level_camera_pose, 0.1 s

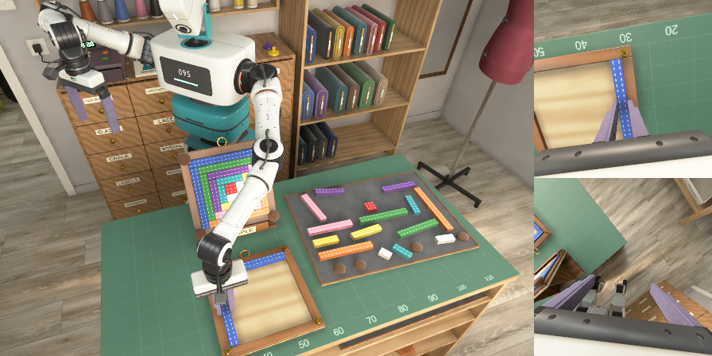R -506 595 898, 0 100 0, -87 0 49, 128. L -117 908 474, 0 100 0, -95 0 -32, 23. Base. Camera 939, 0 68 74, 100 0 0
R374649475500600500413500549128 L471727368500600500405500468023 B500500500

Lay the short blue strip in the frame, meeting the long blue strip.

L471727368500600500405500468038
